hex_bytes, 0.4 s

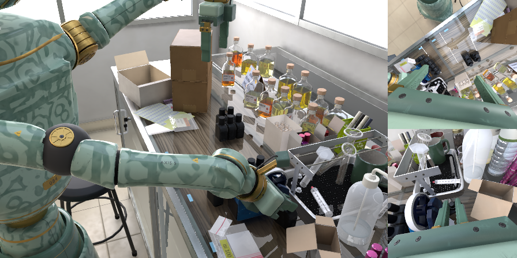R 207 522 558, 72 63 30, 38 1 -93, 15. L 55 269 851, 0 100 0, 41 0 91, 110. Camera 590, 0 51 86, 100 0 0

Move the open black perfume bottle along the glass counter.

8AA801761800800800FFF800800800800800800000
